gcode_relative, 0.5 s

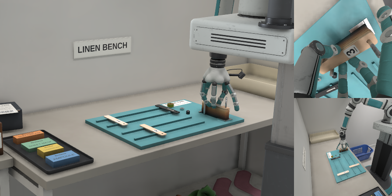R 402 -370 66, 0 1 -100, 24 97 0, 22, tips 0 -20 146, 89 -29 145, 11 15 146, -11 15 146, -90 -29 145. Camera -512 1264 596, 59 -77 -27, -79 -61 3

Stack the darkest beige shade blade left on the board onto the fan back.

G91 G1 X0.0 Y-0.8 Z3.4 A0.0 B0.0 C0.0 S26.1
M100 (thumb) 0.0 -11.8 4.6
M100 (middle) 2.1 8.7 2.3
M100 (ring) -2.1 7.6 2.2
